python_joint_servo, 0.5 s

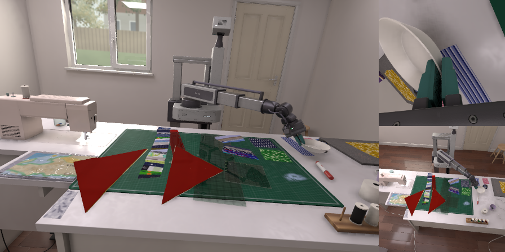R joints -45 127 127 12 -54 70, 561 564 840, 29 53 -79, -37 -70 -61, 5. Torso joints 516. Base. Camera 1492 -20 1187, -95 1 -31, -1 100 7
arm.servo_j([-0.793, 0.127, 0.127, 0.210, -0.948, 1.215])
arm.gripper.move(0.005)
torso.move(0.516)
base.move(0.000, 0.000, 0.000)

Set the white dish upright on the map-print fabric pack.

arm.servo_j([-0.666, 0.079, 0.079, 0.171, -0.935, 1.284])
arm.gripper.move(0.000)
torso.move(0.515)
